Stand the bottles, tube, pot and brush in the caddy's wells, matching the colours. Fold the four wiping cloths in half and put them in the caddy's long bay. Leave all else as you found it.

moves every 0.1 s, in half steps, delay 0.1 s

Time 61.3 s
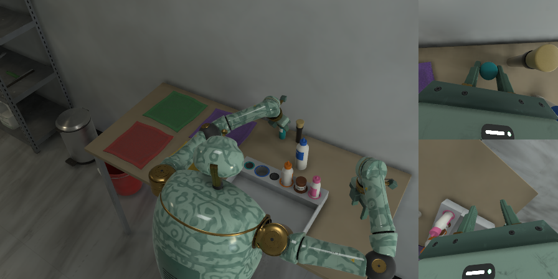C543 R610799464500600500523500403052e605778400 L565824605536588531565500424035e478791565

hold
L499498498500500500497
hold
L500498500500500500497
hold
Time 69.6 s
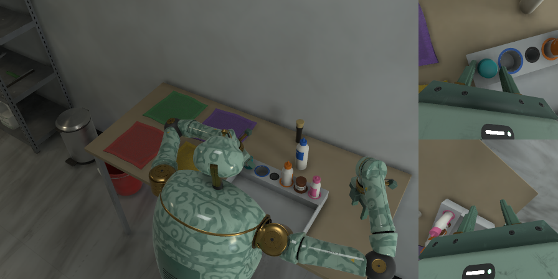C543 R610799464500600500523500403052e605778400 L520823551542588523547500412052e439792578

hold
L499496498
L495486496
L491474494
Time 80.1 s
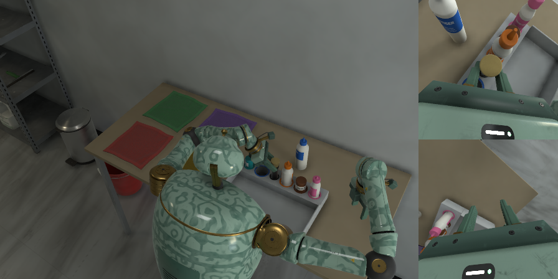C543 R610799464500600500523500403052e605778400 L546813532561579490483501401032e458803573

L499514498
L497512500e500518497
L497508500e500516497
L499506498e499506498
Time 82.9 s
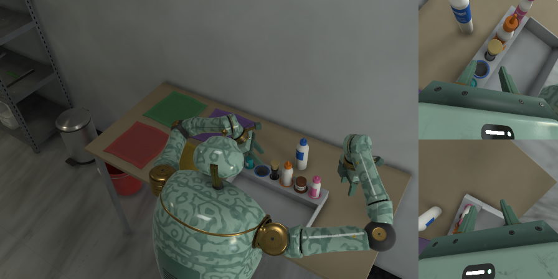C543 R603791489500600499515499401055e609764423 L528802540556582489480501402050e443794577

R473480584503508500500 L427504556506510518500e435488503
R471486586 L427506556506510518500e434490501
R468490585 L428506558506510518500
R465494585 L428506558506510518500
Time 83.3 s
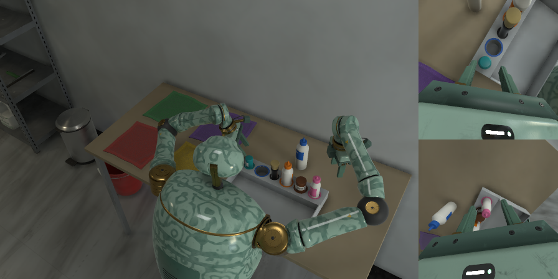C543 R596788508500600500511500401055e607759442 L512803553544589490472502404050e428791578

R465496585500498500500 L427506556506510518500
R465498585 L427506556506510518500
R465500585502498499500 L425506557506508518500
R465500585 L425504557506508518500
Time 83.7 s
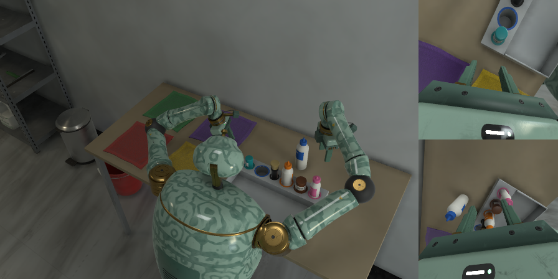C543 R589787527500600499512499401055e600756460 L496805566531594491465502406050e416788576

R467500584502498499500 L427504556505510516500
R469500580 L432504552505508516500e467494489
R471500576502498499500 L438504548505508516500
R476500565 L448502541505506514500
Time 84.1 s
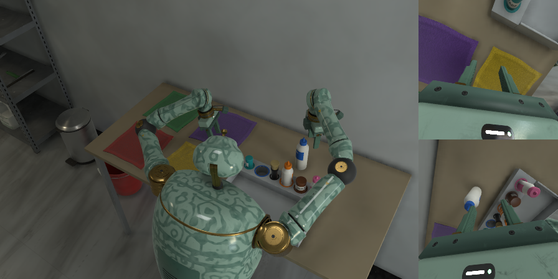C543 R581788545500600499513499401055e589755477 L481806578519598492458501409050e407786573

R479500553502498499500 L456500535504506509500e479482491
R485498541 L464500526503504508500e481482491
R491498529 L474500519502502506500e488486494
R495498514 L486500508501502504500
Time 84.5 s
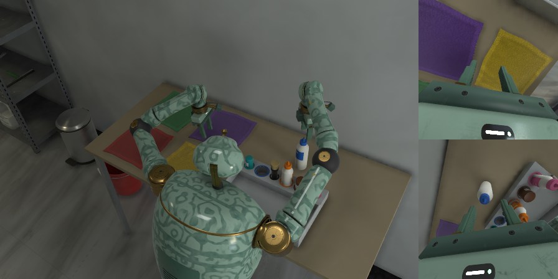C543 R578788555500600499514499401055e580755486 L474806584513599494455500410050e403783571

hold
hold
hold
hold
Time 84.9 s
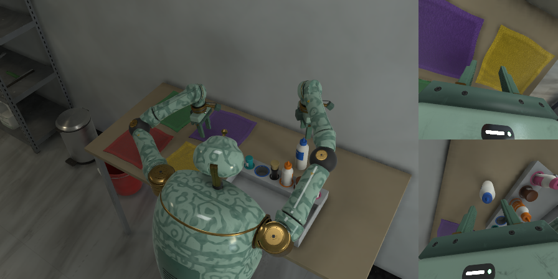C543 R577788556501600500514500401055e579755487 L473806584512599494455500411050e403783571

hold
hold
L500498497
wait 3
R499512498
R497526500500500500497
R498540501
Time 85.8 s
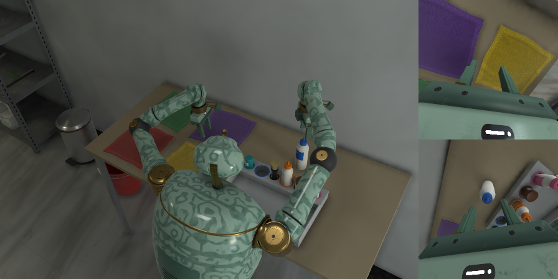C543 R577790556501600500514500401055e581757487 L473806584513599494455500411050e403783571

R496548501
R496548501
R497546500e520540497
R497538500e516536498
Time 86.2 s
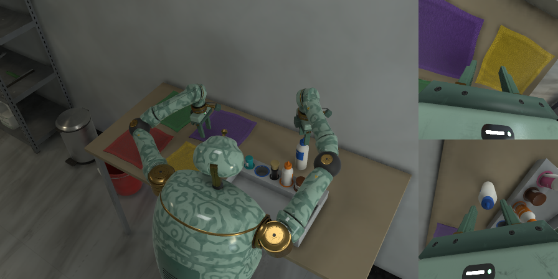C543 R577800556501600500514499401052e585764486 L473806584513599494455500411050e403783571

R500526500501500502497e510520500
R499510498
hold
hold
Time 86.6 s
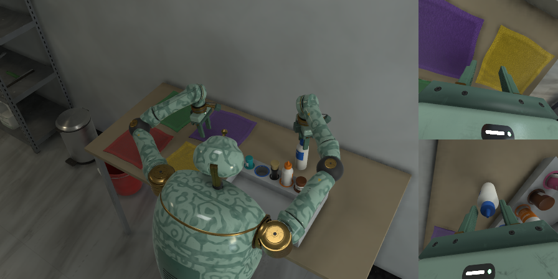C543 R577805556500600500514500401049e586767486 L473806584512599494455500411050e403783571

hold
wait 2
R499500498500500500495
hold
R500498500500500500495
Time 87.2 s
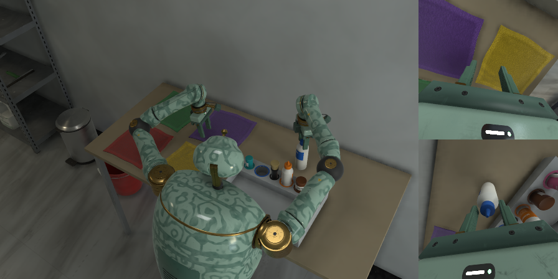C543 R577805556500600500514500401044e586767486 L473806584512599494455500411050e403783571

hold
R499498498500500500495
hold
R500498497500500500495
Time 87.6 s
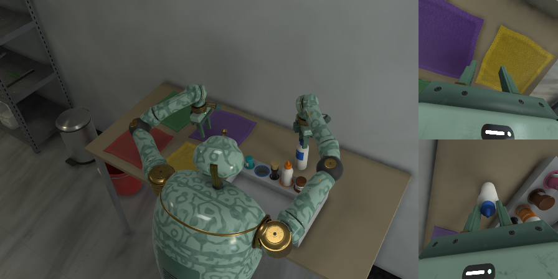C543 R577805556500600500514500401034e586767486 L473806584512599494455500411050e403783571

hold
R499500498500500500495
hold
hold
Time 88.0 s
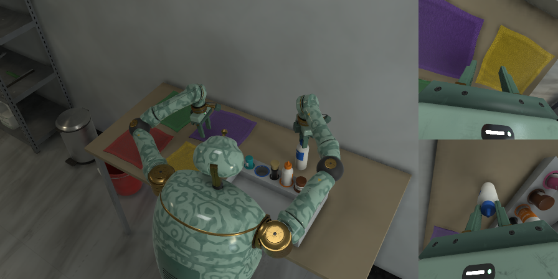C543 R577805556500600500514500401029e586767486 L473806584512599494455500411050e403783571

hold
R500486500
R497472500
R487458499502498499500
R476452501502496499500
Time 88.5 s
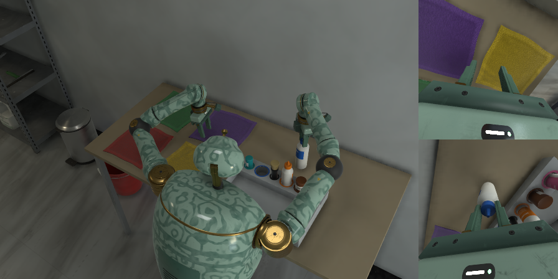C543 R576802556500600500514500401029e584763487 L473806584512599494455500411050e403783571

R456458505500494500500
R440468506500490500500
R433472507500490500500
R430472506500490500500
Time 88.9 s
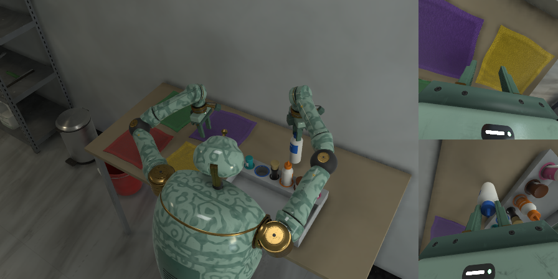C543 R566794558500600500520500402029e578758490 L473806584512599494455500411050e403783571

R432472505502490499500
R434474504502488499500
R435476496500488500500
R434480484500490500500
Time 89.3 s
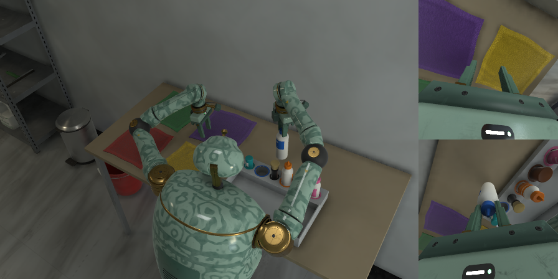C543 R551788559501600500528500404029e570754493 L473806584512599494455500411050e403783571

R438486469
R445492456e515506497
R454498447500500503500e525514494
R458500446e525508489
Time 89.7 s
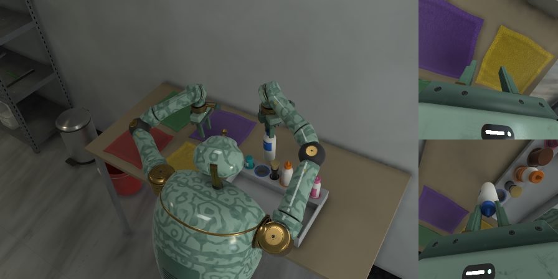C543 R538786551501600501531500405029e573755491 L473806584512599494455500411050e403783571

R465506452
R473510460
R486516478
R495518494
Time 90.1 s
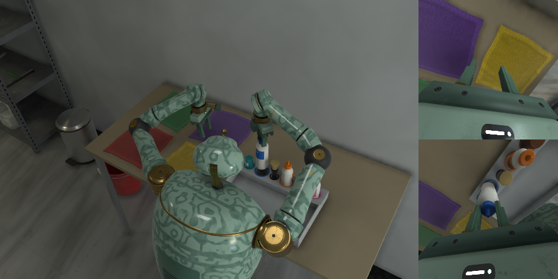C543 R531788542500600500531500405029e576757490 L473806584513599494455500411050e403783571

R499512498
hold
hold
hold
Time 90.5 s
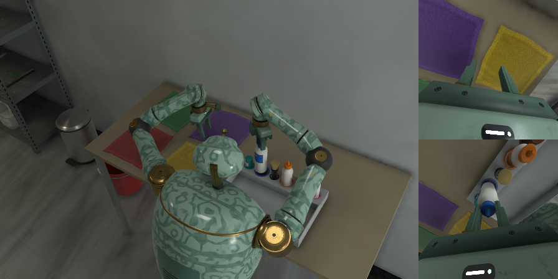C543 R531791542500600500531500405029e577759490 L473806584512599494455500411050e403783571

R500498497
R501500494
R502502493
R502504493
R502506496
